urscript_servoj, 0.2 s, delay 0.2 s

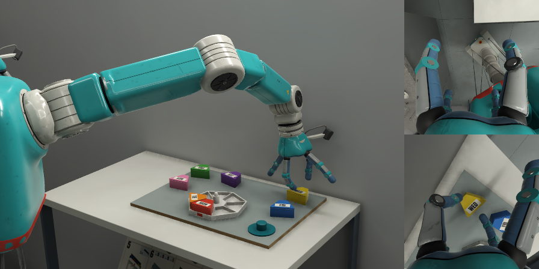R joints 73 105 -118 65 117 -56 -163, 243 -809 63, -7 -19 -98, -64 76 -10, 47, tips 0 -30 123, 96 0 108, 0 31 123, -96 0 108. L joints 107 19 -63 88 -74 101 4, 351 -52 282, 0 0 -100, 0 -100 0, 126, tips 0 73 123, 73 0 123, 0 -73 123, -73 0 123. Torso joints 463. Base. Camera -1050 -451 621, 95 -8 -31, -9 -100 -3
servoj([1.2799, 1.8335, -2.0571, 1.1325, 2.0375, -0.9766, -2.8522]) # right
rq_move(159) # right
set_thumb([0.000, -0.030, 0.123]) # right
set_index([0.096, 0.000, 0.108]) # right
set_middle([0.000, 0.031, 0.123]) # right
set_ring([-0.096, 0.000, 0.108]) # right
servoj([1.8713, 0.3381, -1.0936, 1.5307, -1.2926, 1.7557, 0.0672]) # left
rq_move(0) # left
set_thumb([0.000, 0.073, 0.123]) # left
set_index([0.073, 0.000, 0.123]) # left
set_middle([0.000, -0.073, 0.123]) # left
set_ring([-0.073, 0.000, 0.123]) # left
set_torso([0.463])
set_base([0.000, 0.000, 0.0000])

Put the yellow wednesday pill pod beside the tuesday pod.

servoj([1.2420, 1.8019, -2.0643, 1.1138, 2.0742, -0.9393, -2.8699]) # right
rq_move(152) # right
set_thumb([0.000, -0.032, 0.123]) # right
set_index([0.095, 0.000, 0.109]) # right
set_middle([0.000, 0.033, 0.123]) # right
